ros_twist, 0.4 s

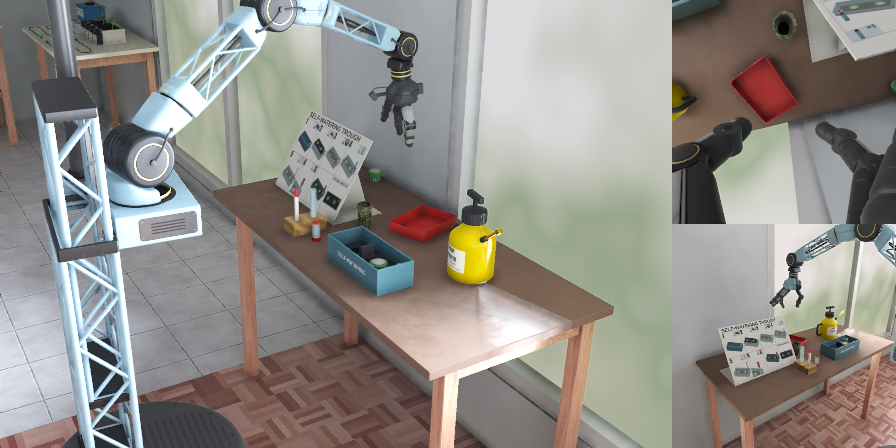R 898 204 1085, 10 2 -99, 20 98 4, 76, tips 0 -51 176, 30 125 157, 0 49 178, -30 122 159. Base. Camera -248 -1900 1855, 36 84 -41, 92 -40 0

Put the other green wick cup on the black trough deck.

twist: {linear: {x: -0.001, y: 0.004, z: 0.000}, angular: {x: 0.00, y: 0.00, z: 0.00}}
gripper: {position: 0.076}
thumb: {thumb_x: 0.000, thumb_y: 0.000, thumb_z: 0.000}
index: {index_x: 0.000, index_y: 0.000, index_z: 0.000}
middle: {middle_x: 0.000, middle_y: 0.000, middle_z: 0.000}
ring: {ring_x: 0.000, ring_y: 0.000, ring_z: 0.000}
cmd_vel: {linear: {x: 0.228, y: 0.021}, angular: {z: 0.477}}
